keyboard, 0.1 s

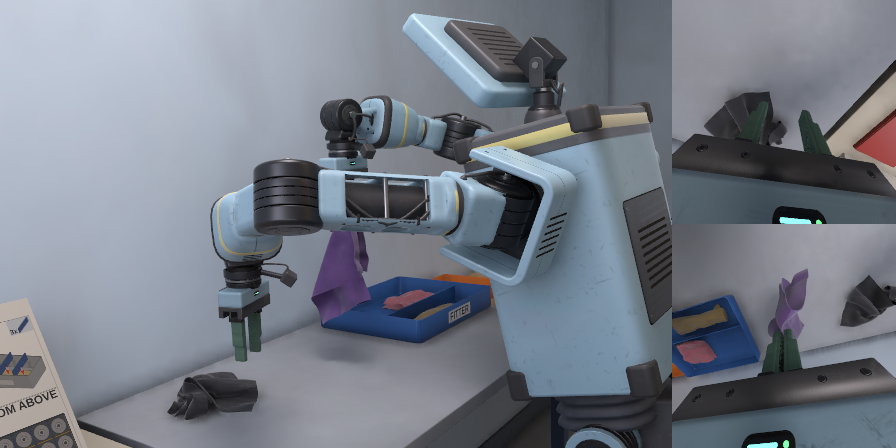R 13 194 1544, 1 100 0, -64 0 -77, 3. L -179 401 1264, 0 100 0, -36 0 -93, 45. Base. Camera 534, -1 14 99, 100 5 0

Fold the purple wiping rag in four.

R> z2 B 0 2 0.0
